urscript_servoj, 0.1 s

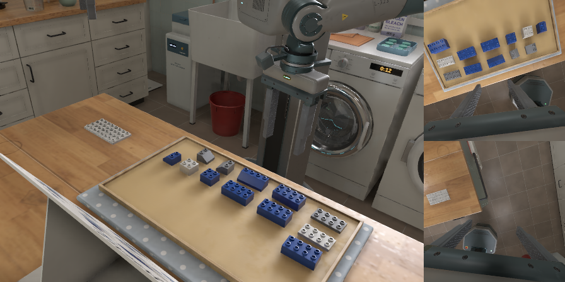R joints 99 29 -85 88 -83 99 -120, 656 -145 1113, 0 0 -100, 0 -100 0, 128. L joints 21 101 -33 117 95 -75 35, 391 576 978, 0 0 -100, 25 -97 0, 76. Torso joints 736. Base. Camera 848 1099 1390, -40 -75 -53, -89 45 4
servoj([1.7287, 0.5018, -1.4908, 1.5294, -1.4401, 1.7253, -2.0979]) # right
rq_move(0) # right
servoj([0.3685, 1.7673, -0.5755, 2.0382, 1.6513, -1.3096, 0.6160]) # left
rq_move(103) # left
set_torso([0.736])
set_base([0.000, 0.000, 0.0000])

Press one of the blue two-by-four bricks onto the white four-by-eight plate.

servoj([1.7285, 0.5105, -1.4902, 1.5328, -1.4398, 1.7279, -2.1031]) # right
servoj([0.3547, 1.7252, -0.5743, 1.8262, 1.6560, -1.3247, 0.5039]) # left
set_base([0.000, 0.000, -0.0006])
